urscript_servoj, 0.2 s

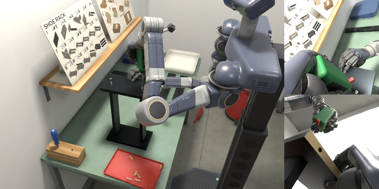R joints 15 14 -31 78 142 -59 -118, 498 39 369, 44 90 0, -1 0 100, 9, tips 14 34 124, 20 58 125, 3 58 125, -13 58 122, -29 57 109. L joints 41 96 -46 100 95 -96 19, 431 102 536, -2 -3 -100, -71 70 -1, 35, tips 18 -23 124, 24 -73 126, 6 -72 125, -13 -66 122, -28 -68 109. Torso joints 710. Base. Camera 153 1005 1093, 23 -75 -62, -96 -30 0
servoj([0.2602, 0.2442, -0.5368, 1.3622, 2.4826, -1.0223, -2.0632]) # right
rq_move(230) # right
set_thumb([0.014, 0.034, 0.124]) # right
set_index([0.020, 0.058, 0.125]) # right
set_middle([0.003, 0.058, 0.125]) # right
set_ring([-0.013, 0.058, 0.122]) # right
set_little([-0.029, 0.057, 0.109]) # right
servoj([0.7170, 1.6783, -0.8029, 1.7508, 1.6577, -1.6702, 0.3367]) # left
rq_move(162) # left
set_thumb([0.018, -0.023, 0.124]) # left
set_index([0.024, -0.073, 0.126]) # left
set_middle([0.006, -0.072, 0.125]) # left
set_ring([-0.013, -0.066, 0.122]) # left
set_little([-0.028, -0.068, 0.109]) # left
set_torso([0.710])
set_base([0.000, 0.000, 0.0000])

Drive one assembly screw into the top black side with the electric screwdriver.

servoj([0.2583, 0.2445, -0.5366, 1.3609, 2.4876, -1.0175, -2.0584]) # right
rq_move(255) # right
set_thumb([0.020, 0.080, 0.096]) # right
set_index([0.019, 0.031, 0.111]) # right
set_middle([0.005, 0.042, 0.117]) # right
set_ring([-0.012, 0.052, 0.119]) # right
set_little([-0.026, 0.053, 0.108]) # right
servoj([0.7169, 1.6592, -0.8096, 1.7542, 1.6597, -1.6645, 0.3112]) # left
rq_move(202) # left
set_thumb([0.014, -0.070, 0.102]) # left
set_index([0.020, -0.041, 0.114]) # left
set_middle([0.006, -0.055, 0.119]) # left
set_base([0.000, 0.000, -0.0003])
